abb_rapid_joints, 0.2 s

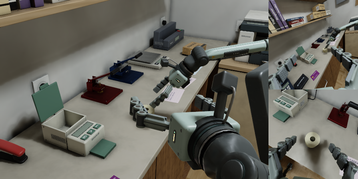R joints -8 124 17 117 -71 43 21, 571 -291 106, 62 20 -76, 31 -95 0, 111. L joints 81 57 -2 133 -79 81 29, 365 142 366, 66 -73 -15, -75 -66 -10, 116. Torso joints 200. Camera 223 548 609, 41 -79 -46, -89 -46 0
T_ROB_R: MoveAbsJ [-7.8,123.7,16.9,117.0,-70.5,42.7,20.8], vmax, fine, tool0;
T_ROB_R: g_MoveTo 110.8;
T_ROB_L: MoveAbsJ [80.7,57.2,-1.8,133.0,-79.0,80.8,29.1], vmax, fine, tool0;
T_ROB_L: g_MoveTo 116.0;
Set_torso [199.9];

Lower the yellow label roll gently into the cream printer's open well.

T_ROB_R: MoveAbsJ [-15.2,127.0,19.2,114.1,-69.6,40.1,20.7], vmax, fine, tool0;
T_ROB_R: g_MoveTo 95.1;
T_ROB_L: MoveAbsJ [80.7,57.2,-1.8,133.0,-79.0,80.8,29.0], vmax, fine, tool0;
